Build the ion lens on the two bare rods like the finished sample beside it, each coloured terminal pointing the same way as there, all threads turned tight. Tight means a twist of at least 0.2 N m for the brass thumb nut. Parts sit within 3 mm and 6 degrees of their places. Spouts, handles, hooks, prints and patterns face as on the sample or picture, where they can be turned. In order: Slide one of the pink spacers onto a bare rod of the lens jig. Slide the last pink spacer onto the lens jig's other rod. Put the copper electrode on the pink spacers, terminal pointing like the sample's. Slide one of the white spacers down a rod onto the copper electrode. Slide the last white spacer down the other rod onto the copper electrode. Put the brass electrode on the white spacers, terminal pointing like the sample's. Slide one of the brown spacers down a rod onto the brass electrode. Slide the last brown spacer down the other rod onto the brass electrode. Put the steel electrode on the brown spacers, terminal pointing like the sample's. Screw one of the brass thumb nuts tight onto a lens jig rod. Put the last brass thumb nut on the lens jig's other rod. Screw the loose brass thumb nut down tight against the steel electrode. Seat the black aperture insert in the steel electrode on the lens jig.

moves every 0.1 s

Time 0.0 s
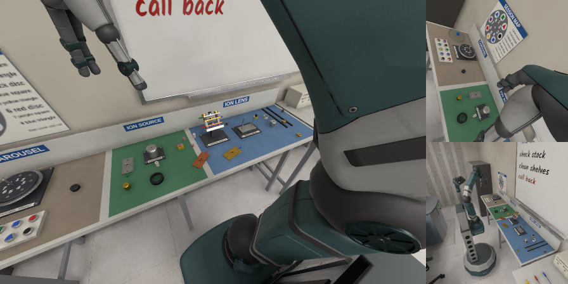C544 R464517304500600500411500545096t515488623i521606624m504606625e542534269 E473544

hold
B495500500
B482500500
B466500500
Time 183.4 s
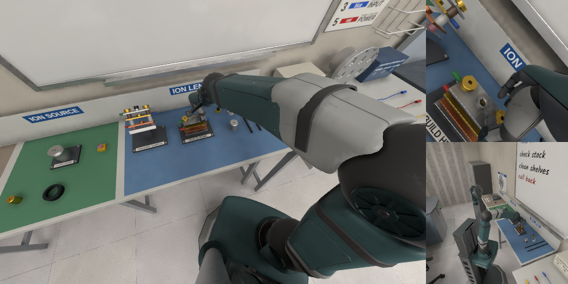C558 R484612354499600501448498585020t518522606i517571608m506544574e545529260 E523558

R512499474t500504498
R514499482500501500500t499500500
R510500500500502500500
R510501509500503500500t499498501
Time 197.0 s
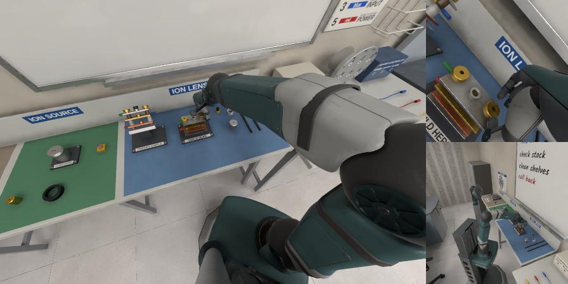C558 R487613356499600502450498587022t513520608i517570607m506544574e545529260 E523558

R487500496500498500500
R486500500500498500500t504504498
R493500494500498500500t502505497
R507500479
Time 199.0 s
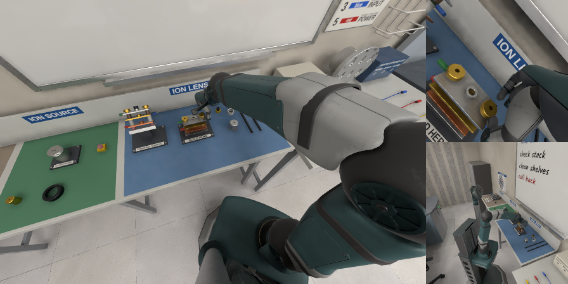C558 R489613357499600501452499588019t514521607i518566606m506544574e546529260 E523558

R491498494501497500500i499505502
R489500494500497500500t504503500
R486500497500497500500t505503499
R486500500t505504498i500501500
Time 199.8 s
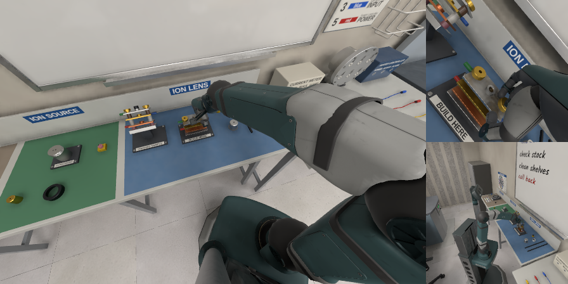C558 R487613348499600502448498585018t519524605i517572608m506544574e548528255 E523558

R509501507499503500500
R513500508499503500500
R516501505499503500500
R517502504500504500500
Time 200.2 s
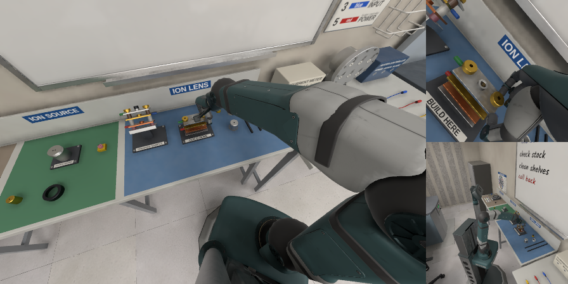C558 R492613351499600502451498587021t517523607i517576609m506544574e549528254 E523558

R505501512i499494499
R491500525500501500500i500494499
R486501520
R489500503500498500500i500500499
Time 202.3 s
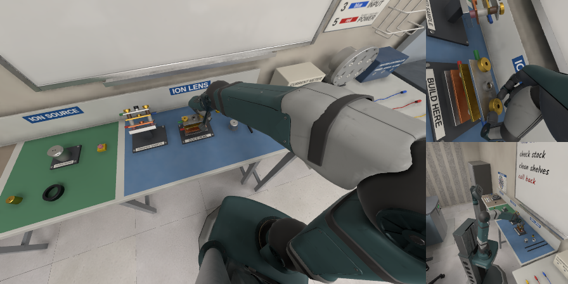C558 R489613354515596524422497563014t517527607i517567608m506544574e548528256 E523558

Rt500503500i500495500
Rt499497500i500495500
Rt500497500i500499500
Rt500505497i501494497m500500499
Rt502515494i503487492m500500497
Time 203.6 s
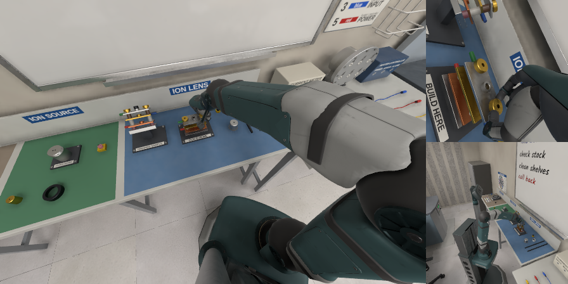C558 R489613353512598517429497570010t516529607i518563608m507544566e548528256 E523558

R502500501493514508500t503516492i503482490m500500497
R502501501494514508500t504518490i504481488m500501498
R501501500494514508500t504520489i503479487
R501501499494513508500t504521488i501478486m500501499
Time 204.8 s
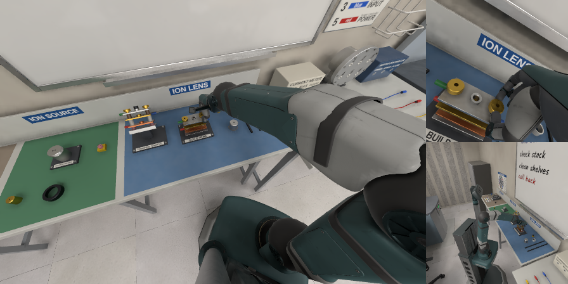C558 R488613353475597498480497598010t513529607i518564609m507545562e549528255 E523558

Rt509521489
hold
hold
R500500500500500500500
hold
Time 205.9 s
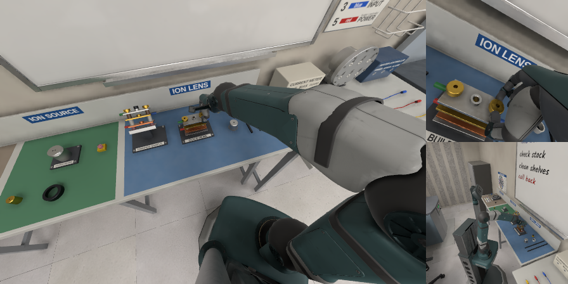C558 R488613353474597498482497598011t514529607i518564609m507545562e549528255 E523558

Rt499495501i500503500
Rt499497500i500502500
Rt500500499i499502500m500500501
Rt502501499m500499505
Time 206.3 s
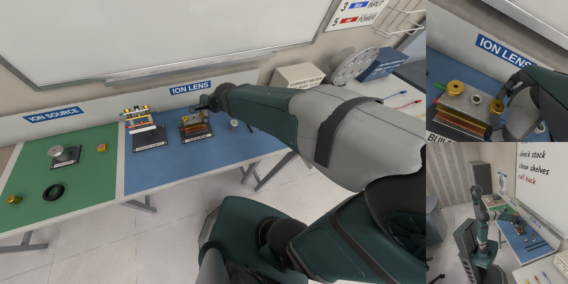C558 R488613353474597498482497598016t513525607i517568609m507545563e549528255 E523558

Rt503501499i500500499m500499506
Rt503501500m500500506
Rt502501500m500500506
Rt502500500m500499505
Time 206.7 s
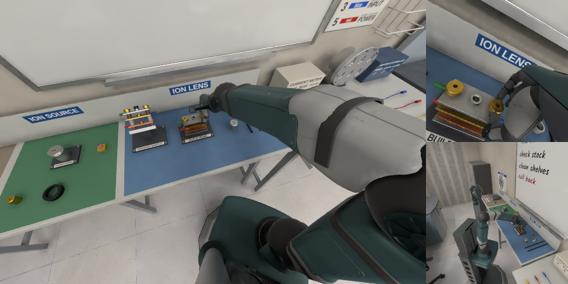C558 R488613353474597498482497598015t516526607i517567608m507544571e549528255 E523558

Rt501500500m500499504
R500500500500499499500t501498500i500502500
R500501500501495496500
R500501500502490492500
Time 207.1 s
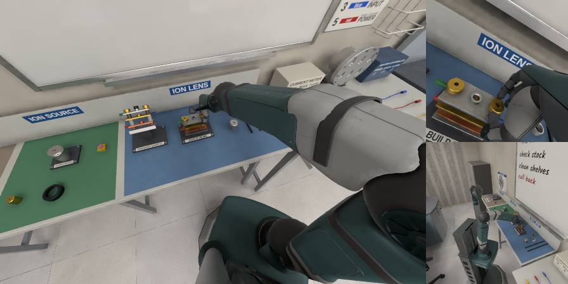C558 R488613353478598498477496597017t517525607i517569608m507543574e549528255 E523558

R500500500503488490500
R500500500503487490500
R499500500503487491500
R499500500503488491500
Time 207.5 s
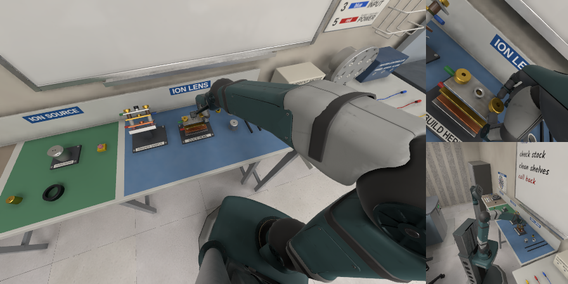C558 R489613353493600500458496591017t517524607i517569608m507543574e548528257 E523558

R499499500504487491500
R499499500505487492500
R499500499505487492500
R499500499505487492500
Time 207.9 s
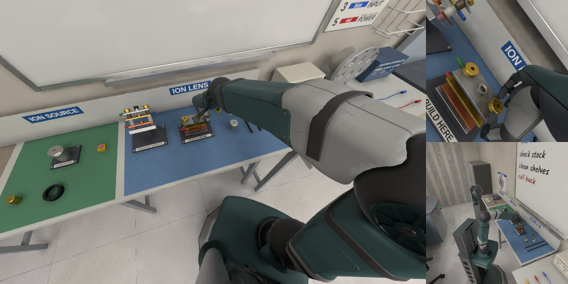C558 R489613353504600508441496581017t517524607i517569608m507543574e548529257 E523558

R499500500506487492500
R500500500506487492500
R500500499507488493500
R499499499506489494500
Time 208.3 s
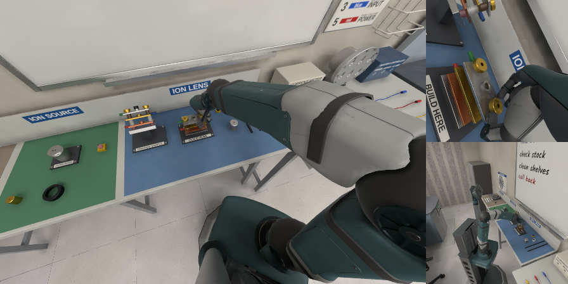C558 R489613353513597519427496568017t517524607i517569608m507543574e548528256 E523558

R499499499504493496500
hold
R500500500
hold
Rt500505500i500495500
hold
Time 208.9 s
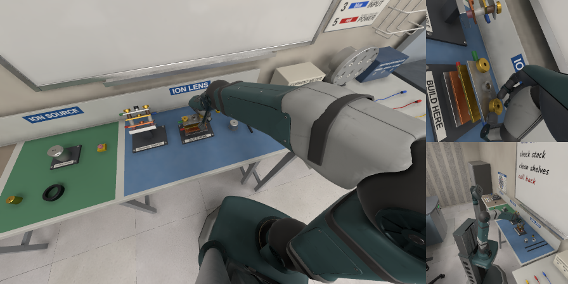C558 R489613353514597522424496565017t517525607i517569608m507543574e548528256 E523558

Ri500495500
Rt500498500i501495500
Rt500498499i500499499
Rt501508496i502491495m500500498
Rt501517492i503484490m500500497
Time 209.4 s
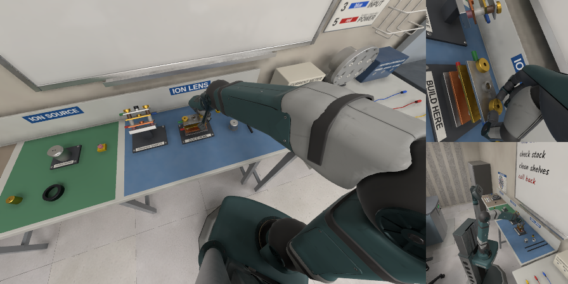C558 R489613353514597522424496565011t517528606i518563607m507543573e548528256 E523558

Rt502521490i504481488m500500497
Rt502518492i504482490m500500497
Rt502516493i503484492m500500497
R500500500499501501500t501511495i502487494m500500497
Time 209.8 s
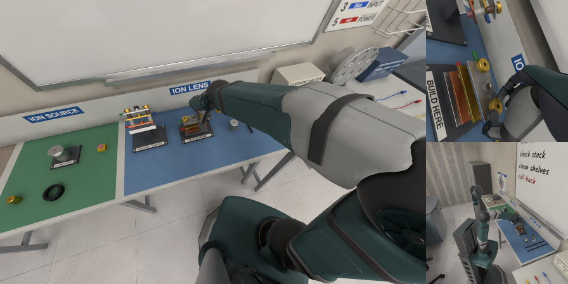C558 R489613353514597522424497565010t517529606i518564608m507543569e548528256 E523558

R500500501497506504500t501513494i503486493m500500497
R501501501494510506500t502512494i503487493m500500497
R501501501493512507500t502513494i503486493m500500497
R501501501493513508500t502512494i502487493m500500497
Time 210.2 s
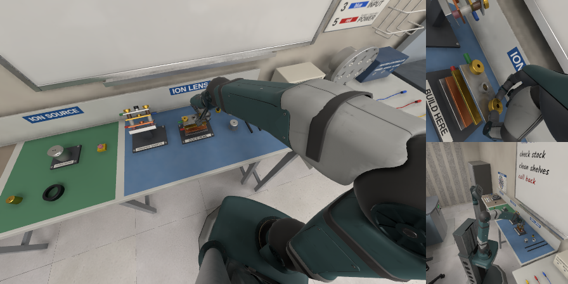C558 R489613353509599512435497576010t516529607i519563608m507543565e547529257 E523558

R501501500494514509500t503513494i501486493
R501501500495514509500t504515493i502484492m500501498
R502501501495513508500t505517491i502482490
R502501501495513508500t506519489i502480488m500501499
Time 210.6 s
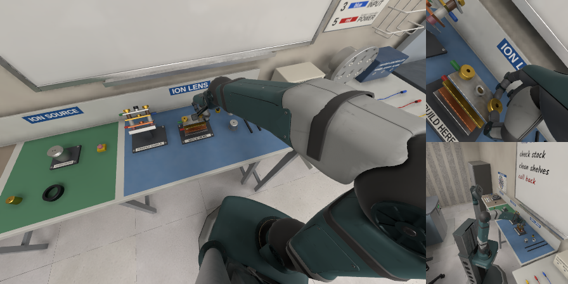C558 R488613353499600504449496586009t515529607i523563608m507544563e547529257 E523558

R501502499496513509500t505521488i499479487
R501502499496513509500
R502502500496513509500t508521488i501479486
R503502500497513510500i502479486
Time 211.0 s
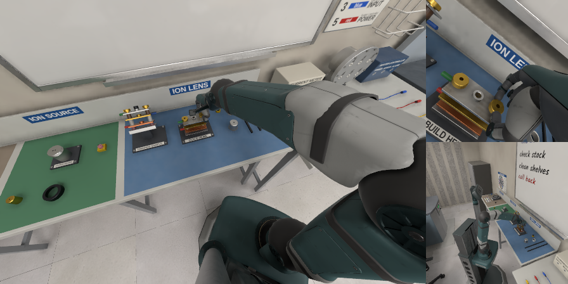C558 R488613353484599499469496595009t512530607i520563608m507545563e548528256 E523558

R503502500497513510500
R503503500497512509500
R503503500498508506500
hold
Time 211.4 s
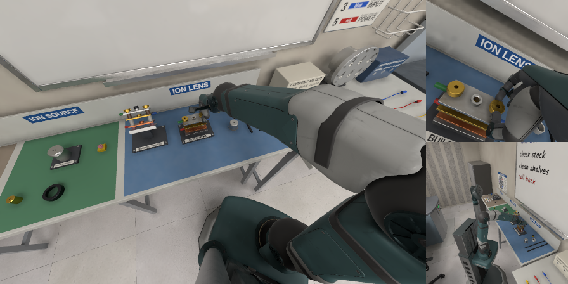C558 R488613353474597499481496598010t512530607i518564609m507545563e549528255 E523558

Rt510521488i504479487
hold
R500500500500500500500
hold
hold
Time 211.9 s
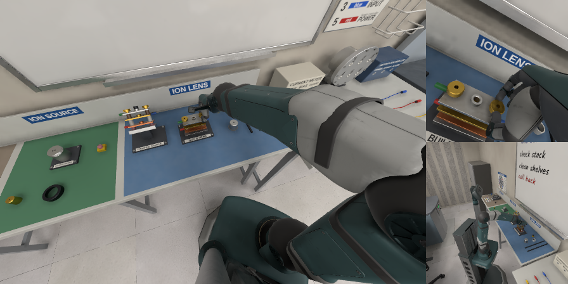C558 R487613353474597499481496598010t512530607i518564609m507545563e549528255 E523558

Rt511521487
Rt509518490i503482490
Rt504507497i501493497
Rt498499500i498501500
Rt497497500i494504500
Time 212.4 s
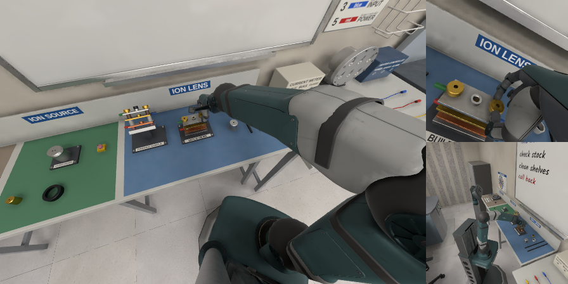C558 R487613353474597499482496598010t513530607i520564609m507545563e549528255 E523558

Rt499495500i498504500
Ri499503500
Rt501499500i499502500m500499502
Rt503501500i499501499m500499506
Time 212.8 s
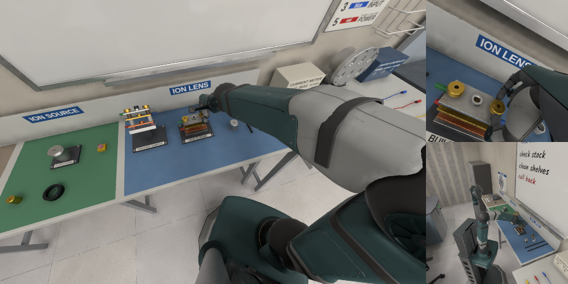C558 R488613353474597499482496598016t512525607i517568609m507544563e549528255 E523558

Rt504501500m500499508
Ri500500499m500499507
Rt502500500m500500505
Rm500500503
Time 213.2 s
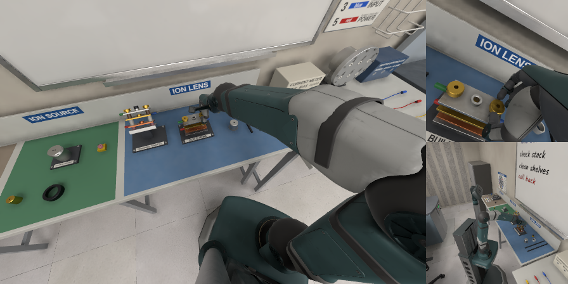C558 R488613353474597499482496598015t516526607i517568608m507543572e549528255 E523558

Rt501500500m500501502
R500499500t500495500i499505500
R502493500500499499500t499487505i498516508
R504486502501498497500t497485508i498513508
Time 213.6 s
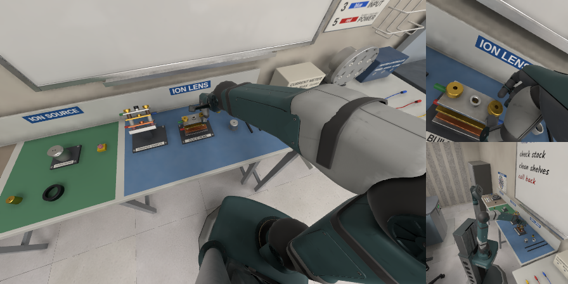C558 R488611353475597499481496598028t516518610i515578613m507544574e549528254 E523558

R509481511501497495500t498489507i499511507
R514479523502497493500
R519490533502497492500t499497502
R523505539502497492500t500498501
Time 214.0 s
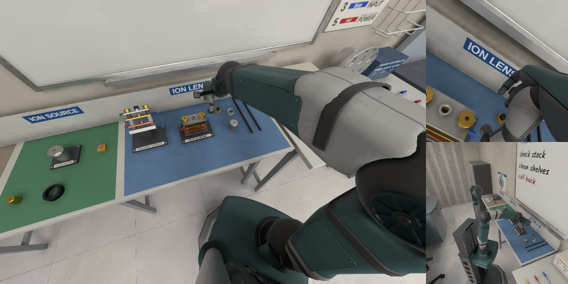C558 R494605364485599500476496597040t514509615i515585617m507544574e548529258 E523558

R524517541502497491500t501499501
R524523539501497492500
R521528532501496492500
R517531525502496493500
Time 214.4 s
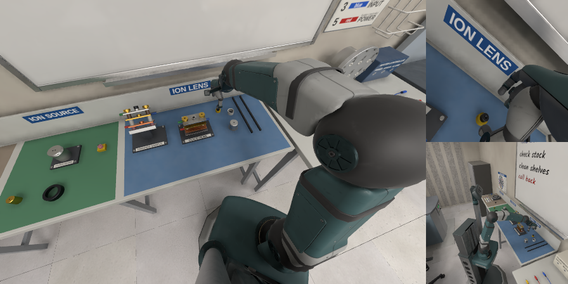C558 R503616379497600501470498595041t515509616i515585617m507544574e545532272 E523558

R511527516
R506520508
R502511502
hold
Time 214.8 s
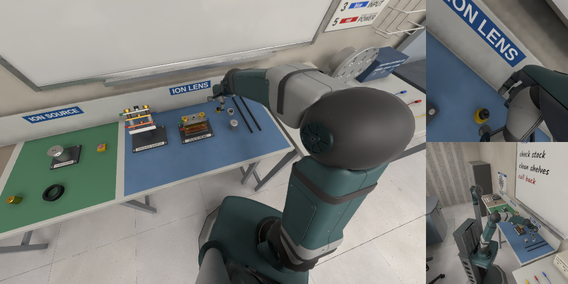C558 R505623382499600503469497595041t515509616i515585617m507544574e543535278 E523558

hold
hold
hold
R501503500t500502497i500496494
R501507501t500505493i500495493
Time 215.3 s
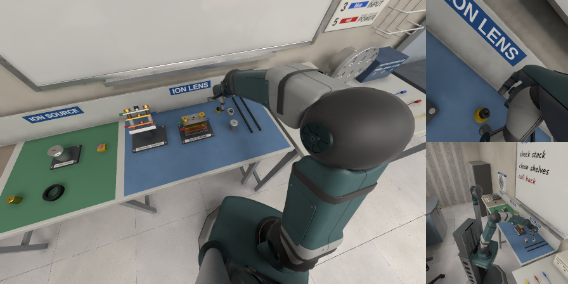C558 R505624382499600503469497595038t515510615i515582614m507544574e543535278 E523558

R501511501t501505493i501495493
R501513501t501505494i501496496
R501515501t501504496i501496497
R501515501t501505498i501496499
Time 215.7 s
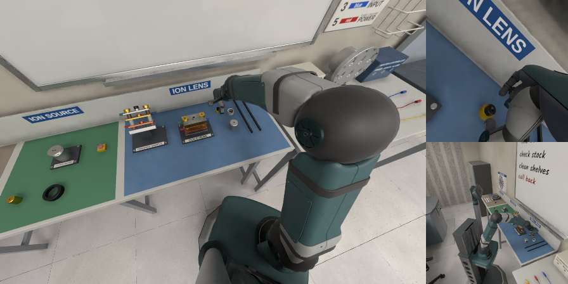C558 R506630383499600503469497595029t516517607i516576608m507544574e543536281 E523558

R500512500t500505499i500496500
R500509499t500505500i500495500
R500506500i500495500
R500504500t501502500i501495500
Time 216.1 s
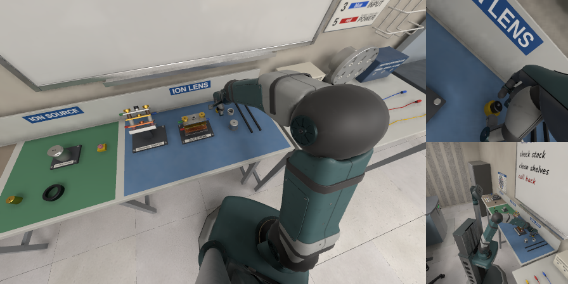C558 R506633383499600503469497595020t516522607i517571608m507544574e542537282 E523558

Rt501502500i501495500
Ri501495500
Rt500503500i500495500
Rt500504500i500495500
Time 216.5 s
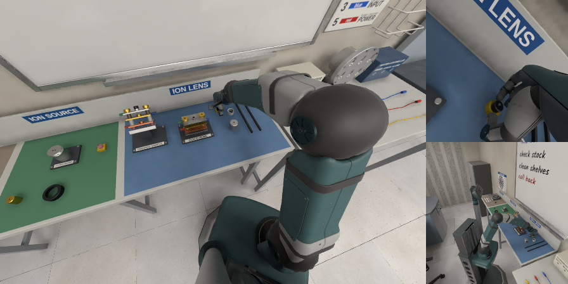C558 R506634382499600503469497595016t517524607i518565608m507544574e542537282 E523558

Rt500504500i500495500
Rt501504500i501495500
Rt501504500i501495500
Rt500504500i500499500
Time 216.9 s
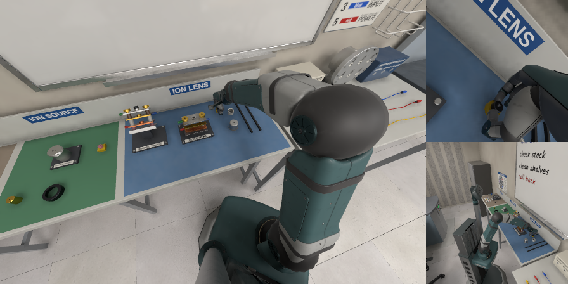C558 R506633383499600503469497595007t518530607i518560609m507544574e542537282 E523558

Rt500504499
Rt500504499
Rt500502498i501495497
Rt501504497i502491496m500500497
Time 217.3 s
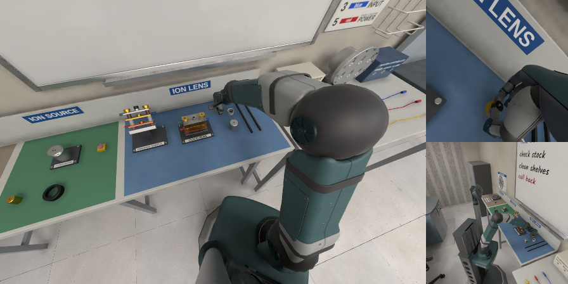C558 R506634382499600503469497595005t517532606i518560608m507544574e542537282 E523558

hold
Rm500500497
Ri501492496m500500497
Rm500500497
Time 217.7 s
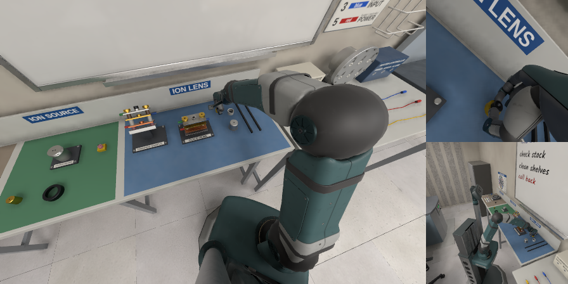C558 R506634382499600503469497595005t518532606i519560608m507544570e542537282 E523558

Rm500500497
hold
Rm500500497
hold
hold
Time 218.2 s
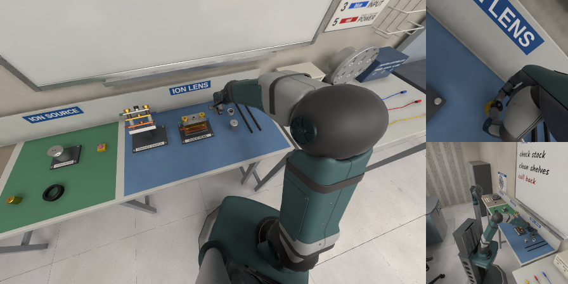C558 R506634382499600503469497595005t518532606i518560608m507544565e542537282 E523558

R500495500m500501497
R500488500
R499476498
R496467495500499500500
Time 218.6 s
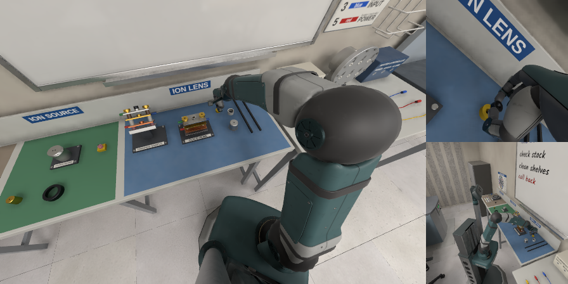C558 R505627382499600503469497595006t519532607i518560608m507545563e543536280 E523558

R489460487500497500500
R482459479500495500500
R476463471500493500500
R471469466499492500500t499504498
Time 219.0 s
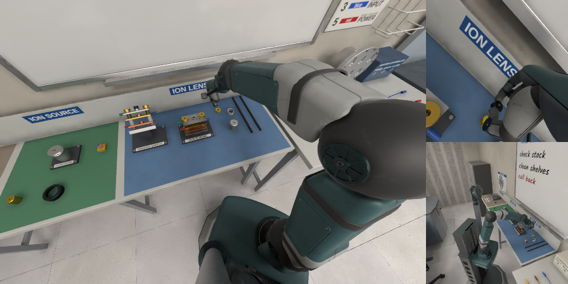C558 R499612374499600503463497593006t519532607i518560608m507545563e545532269 E523558

R468475463499491500500t499506497i502491495
R466480461499490500500t499507496i502489494
R466488460499490500500t500509495i502488493
R468495463500491500500t500510494i502487492
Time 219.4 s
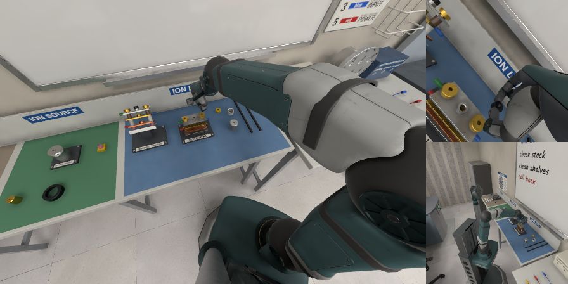C558 R485603356499600503449497586006t518532607i518560608m507545563e547529259 E523558

R477505474500493500500t501512493i503485491
R486512485
R493510494499499500500t501510494i503486492
R497504497t500506497i502490495
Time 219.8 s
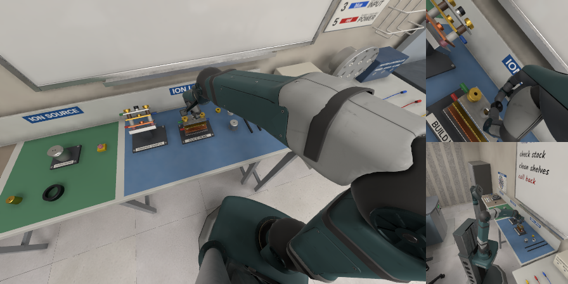C558 R480606350499600502445498583006t518532607i519560608m507545563e547529257 E523558

Rt499504498i501492496
hold
R500500500500500500500t500504497
R500502500
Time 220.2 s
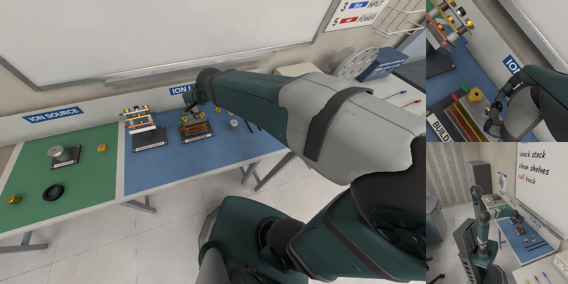C558 R480607350499600502445498583006t517532607i518560609m507545563e547529257 E523558

R500504501
R500505501
R500505500
R500505500
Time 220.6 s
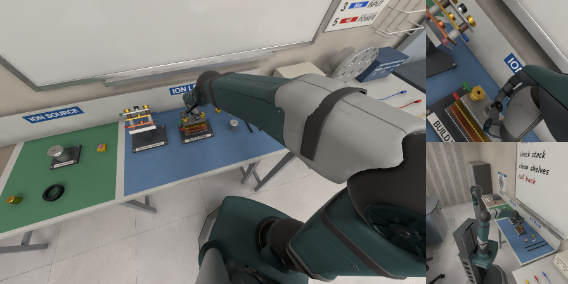C558 R480609350499600502445498583006t518532607i518560609m507545563e546529257 E523558

R500505500
R500505500
R500505500
R500505500
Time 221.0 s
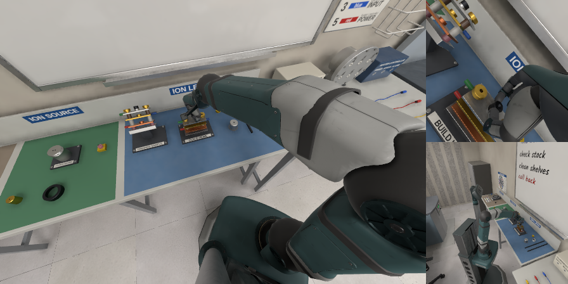C558 R480611350499600502445498583006t518532607i518560608m507545563e546529258 E523558

R500505500
R500505500t500506497i502491495
Rt500504497i502492495
Rt500506497i502491495
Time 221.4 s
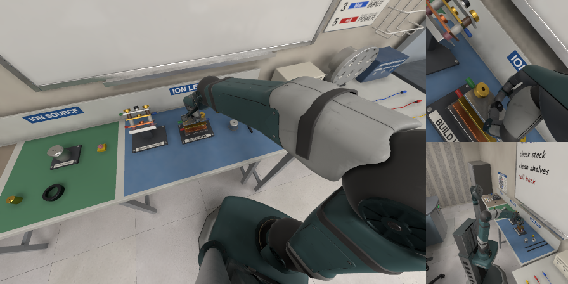C558 R480612350499600502445498583006t518532607i519560608m507545563e545529258 E523558

Rt499504497i501492496
Rt500503498i501494497
Rt500501499i500498499
R500499500t500499500i500501500
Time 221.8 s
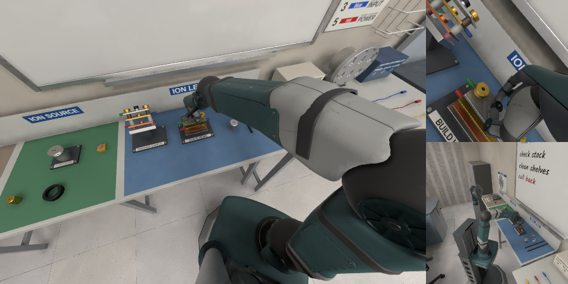C558 R480612350499600502445498583006t518532607i518560609m507545563e545529258 E523558

R500497500t500496500i500503500
R500494500t500494500i500505500
R503486498t498486500i498517499m500499505
R507478494500501500500t498489501i498515499m500499506
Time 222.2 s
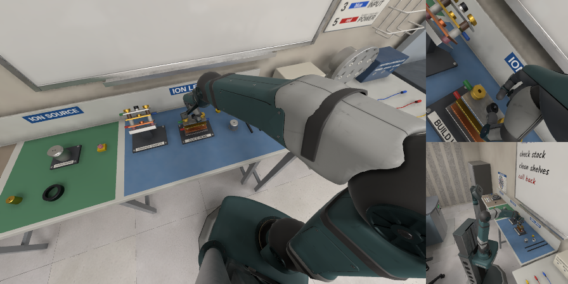C558 R481608349499600502445498583021t517521607i517571608m507544565e546529257 E523558

R520476484500502500500t499492500m500500506
R533480474500503500500i499503500m500500506
R539485469500504500500m499500505
R538490469500504500500
